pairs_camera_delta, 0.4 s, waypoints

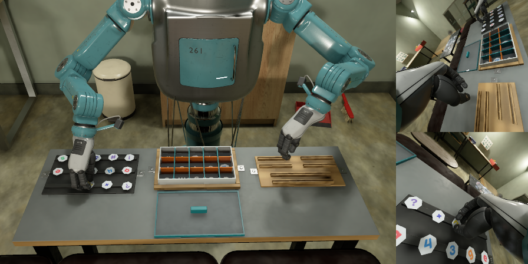R -312 141 992, -2 76 65, -25 63 -74, 10, tips 15 34 123, 24 59 124, 6 60 125. L 248 51 959, -2 75 66, 75 -43 51, 12, tips 13 -33 124, 21 -61 125, 4 -61 125. Base. Camera 784, 1 -75 -66

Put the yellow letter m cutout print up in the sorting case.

R: position x=+21 y=-21 z=-16 rotation rx=-0.4 ry=-4.8 rz=-4.2 grip=-10 thumb thumb_x=+1 thumb_y=+10 thumb_z=-3 index index_x=-1 index_y=-4 index_z=-1 middle middle_x=+0 middle_y=-5 middle_z=-2 | L: position x=+0 y=+0 z=+0 grip=+1 thumb thumb_x=+0 thumb_y=+0 thumb_z=+0 index index_x=+0 index_y=+0 index_z=+0 middle middle_x=+0 middle_y=+0 middle_z=+0 | base forward=+0 left=+0 turn_left=+0.0
